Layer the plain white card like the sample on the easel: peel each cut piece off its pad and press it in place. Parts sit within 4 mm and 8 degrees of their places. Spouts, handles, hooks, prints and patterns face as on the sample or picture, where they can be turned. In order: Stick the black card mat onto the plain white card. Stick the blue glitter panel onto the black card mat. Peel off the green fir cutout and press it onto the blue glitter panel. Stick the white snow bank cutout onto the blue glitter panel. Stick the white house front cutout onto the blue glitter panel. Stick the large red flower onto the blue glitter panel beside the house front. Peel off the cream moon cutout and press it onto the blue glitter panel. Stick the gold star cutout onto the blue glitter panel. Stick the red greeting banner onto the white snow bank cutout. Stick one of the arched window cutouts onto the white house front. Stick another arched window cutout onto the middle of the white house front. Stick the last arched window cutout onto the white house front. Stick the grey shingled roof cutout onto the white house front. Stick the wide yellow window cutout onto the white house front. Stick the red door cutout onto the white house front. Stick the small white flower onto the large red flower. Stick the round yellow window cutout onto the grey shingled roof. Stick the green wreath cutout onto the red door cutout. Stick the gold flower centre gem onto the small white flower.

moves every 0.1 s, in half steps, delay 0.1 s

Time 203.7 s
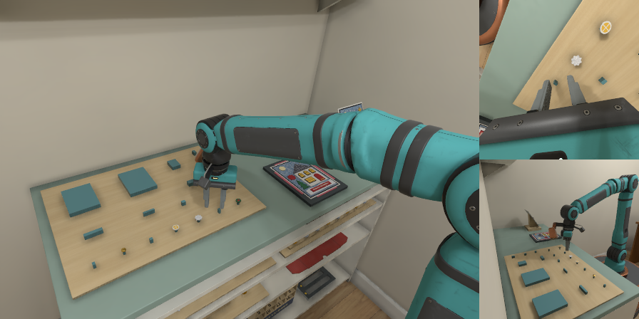C533 R496650411501600500400501506032

R450504467500516502500
R472502480
R487500489
hold
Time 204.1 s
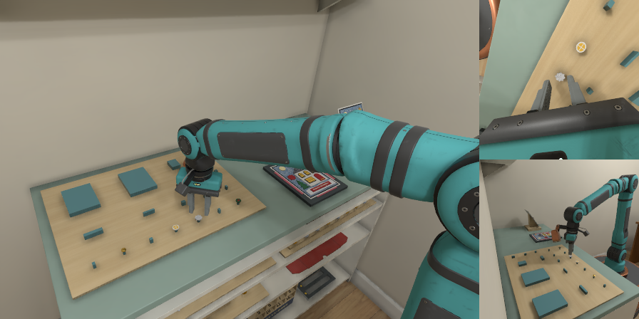C533 R489651406500600501401500513032

hold
hold
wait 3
R500512500
R502526502
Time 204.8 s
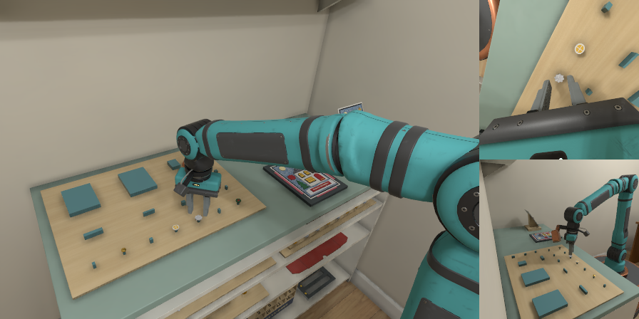C533 R489651406500600500401500513032

R503532504
R503528504500498500500
hold
hold
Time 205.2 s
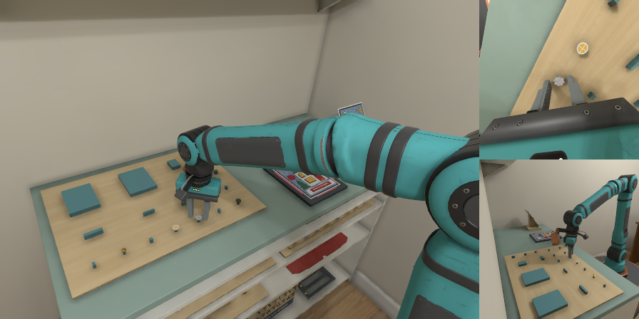C533 R489656407500600500401500513032

hold
R502498498
hold
hold
R500498498500500500486
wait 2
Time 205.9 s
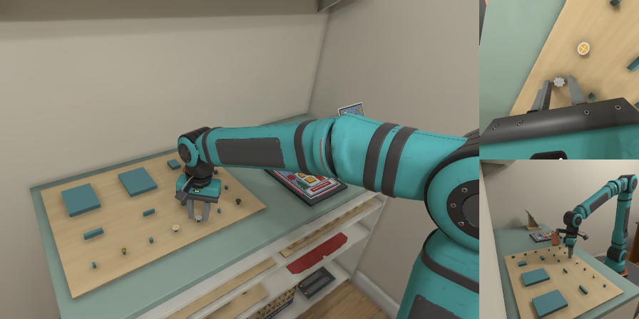C533 R489656407500600500401500513020

hold
R502494498
R502488498
R506476503
R515462510
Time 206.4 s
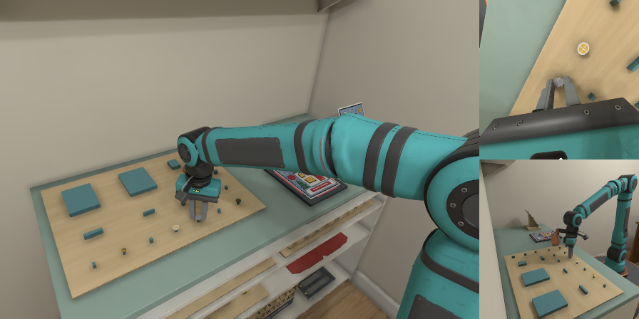C533 R489656407500600500401500512020

R531456524
R554460542500502500500
R578474559
R596486574
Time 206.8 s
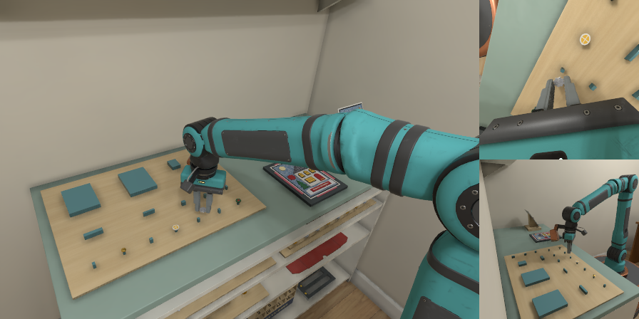C533 R493650410500600500401500513020

R608494582
R613496586
R615498587
R615498587
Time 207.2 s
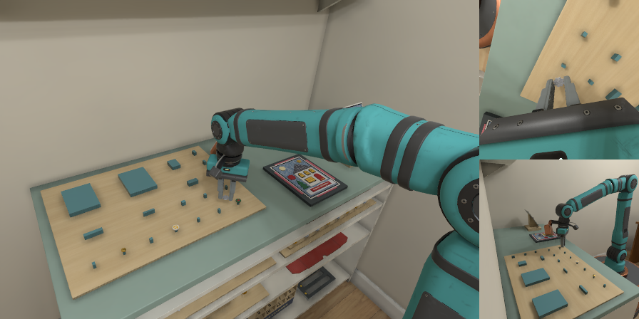C533 R512648425499600500401499513020

R615498589
R615498589
R615498589
R615500587
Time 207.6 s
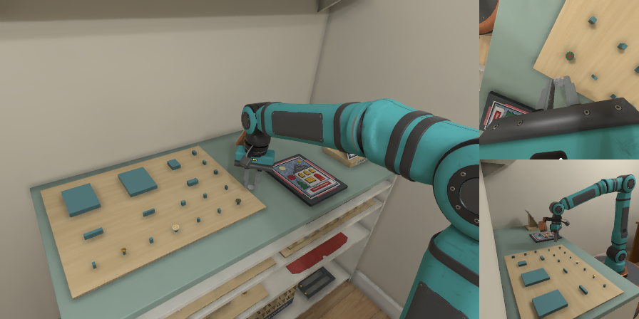C533 R528648438499600499401499513020

R615506587
R615512587502502498500
R608516584
R599518575
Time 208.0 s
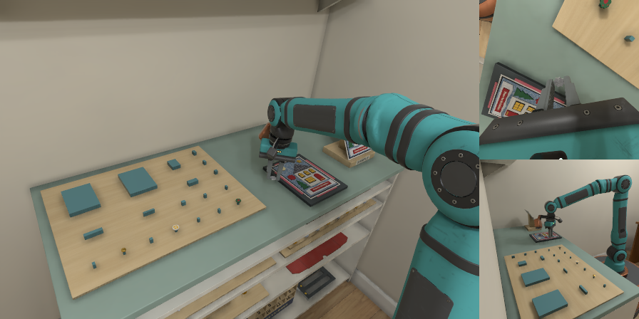C533 R549650455499600500401500514020

R580516561
R559512544
R536506527
R520500513
